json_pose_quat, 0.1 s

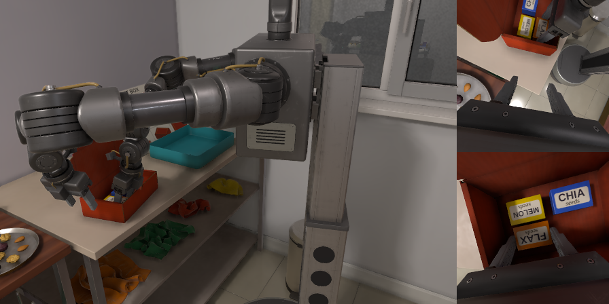R 533 71 32, 32 -2 -95, -7 -100 0, 69. L 549 250 130, -2 -41 -91, -100 6 -1, 60. Base. Camera -33 982 649, 20 -89 -40, -98 -22 -1
{"right": {"position": [0.533, 0.071, 0.032], "rotation": [0.006, 0.986, -0.033, 0.165], "gripper": 0.069}, "left": {"position": [0.549, 0.250, 0.130], "rotation": [0.149, 0.669, -0.714, 0.145], "gripper": 0.060}, "base": [0.000, 0.000, 0.000]}

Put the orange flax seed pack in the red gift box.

{"right": {"position": [0.532, 0.071, 0.027], "rotation": [0.006, 0.986, -0.032, 0.165], "gripper": 0.076}}
